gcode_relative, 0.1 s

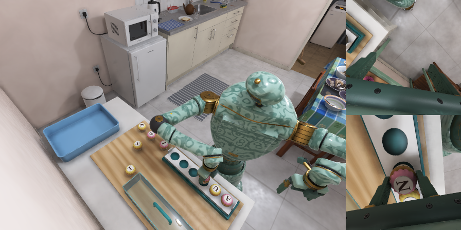R 413 -120 900, 0 1 -100, -93 36 0, 53. L 381 243 1023, 0 0 -100, -21 98 0, 110. Base. Camera 860 -144 1770, -64 -25 -72, -41 91 5

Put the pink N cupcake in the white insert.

T1 G91 G1 X0.3 Y0.2 Z-5.6 A0.0 B0.0 C0.0 S52.0
